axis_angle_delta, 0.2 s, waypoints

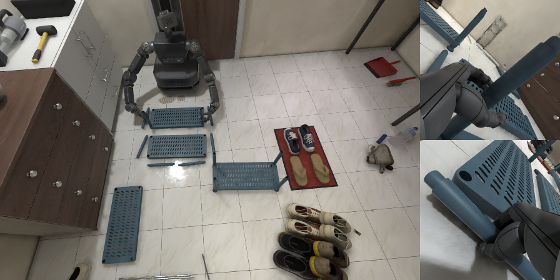R 507 -304 13, 0 -5 -100, 11 99 -5, 4, tips 12 28 103, 16 47 105, 4 43 104, -8 36 47, -18 35 42. L 610 243 134, 30 -95 0, -95 -30 0, 45, tips 12 -11 104, 20 -69 106, 5 -68 105, -8 -34 55, -18 -33 50. Base. Camera 1633 356 1559, -49 -2 -87, 1 100 -3

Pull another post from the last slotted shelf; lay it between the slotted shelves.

right position: 0.0 0.0 0.1; gripper: 0.6; thumb: 0.0 -0.1 -0.1; index: 0.0 0.0 0.0; middle: 0.0 0.3 0.0; ring: 0.0 0.1 0.1; little: 0.0 0.0 0.0
left position: 0.0 -0.1 0.0; rotation: -0.32 -0.68 -0.66 0.1; gripper: 3.7; thumb: 0.0 -0.3 0.0; index: 0.0 0.3 0.0; middle: 0.0 0.5 0.0; ring: 0.0 0.0 0.0; little: 0.0 0.0 -0.1
base: 0.0 0.0 0.0
